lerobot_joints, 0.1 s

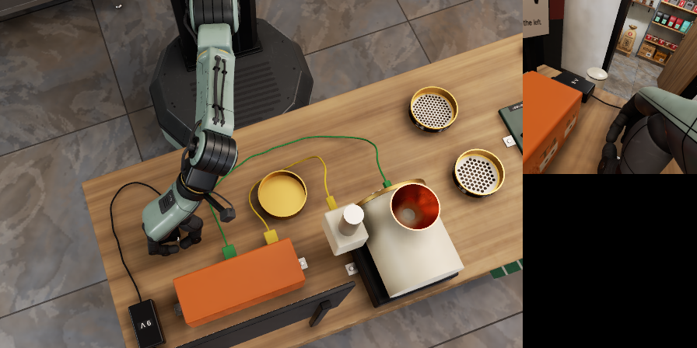R joints 15 27 79 -31 -79 77, 708 -266 27, 29 1 -96, 4 -100 0, 0, tips 22 44 129, 25 65 131, 8 53 90, -13 48 80. Torso joints 665. Base. Camera 1011 -159 1187, -33 8 -94, 30 95 -2
{"j1.pos": 15.2, "j2.pos": 27.0, "j3.pos": 78.5, "j4.pos": -30.9, "j5.pos": -79.3, "j6.pos": 76.8, "grip.pos": 0, "thumb_x.pos": 22.5, "thumb_y.pos": 43.9, "thumb_z.pos": 129.1, "index_x.pos": 25.1, "index_y.pos": 64.9, "index_z.pos": 131.0, "middle_x.pos": 8.1, "middle_y.pos": 52.7, "middle_z.pos": 89.6, "ring_x.pos": -13.3, "ring_y.pos": 48.5, "ring_z.pos": 79.5, "t1.pos": 665.4, "forward.pos": 0.0, "left.pos": 0.0, "turn_left.pos": 0.0}

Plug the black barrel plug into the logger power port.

{"j1.pos": 15.4, "j2.pos": 26.2, "j3.pos": 81.0, "j4.pos": -30.6, "j5.pos": -80.6, "j6.pos": 75.9, "grip.pos": 0, "thumb_x.pos": 22.5, "thumb_y.pos": 40.9, "thumb_z.pos": 129.1, "index_x.pos": 24.1, "index_y.pos": 71.9, "index_z.pos": 131.0, "middle_x.pos": 8.1, "middle_y.pos": 52.7, "middle_z.pos": 89.2, "ring_x.pos": -13.3, "ring_y.pos": 48.5, "ring_z.pos": 79.6, "t1.pos": 665.4, "forward.pos": 0.3, "left.pos": 0.0, "turn_left.pos": 0.0}
